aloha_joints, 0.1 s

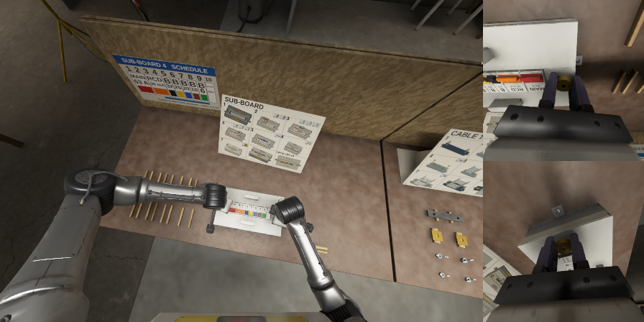R joints -13 8 -21 111 3 -97 132, 289 -154 88, -1 0 -100, -94 34 1, 25. L joints 54 27 -110 103 47 -66 -112, 331 85 89, 0 -1 -100, 39 92 -1, 23. Torso joints 648. Base. Head 0 69. Camera 216 0 891, 36 0 -93, 0 -100 0
[0.942, 0.471, -1.923, 1.790, 0.816, -1.145, -1.956, 0.25, -0.221, 0.137, -0.358, 1.939, 0.055, -1.687, 2.306, 0.26, 0.648, 0.000, 0.000, 0.000, 0.001, 1.202]

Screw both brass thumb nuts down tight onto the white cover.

[0.945, 0.476, -1.926, 1.792, 0.812, -1.152, -1.956, 0.16, -0.218, 0.132, -0.361, 1.935, 0.051, -1.688, 2.309, 0.16, 0.648, 0.000, 0.000, 0.000, 0.001, 1.202]
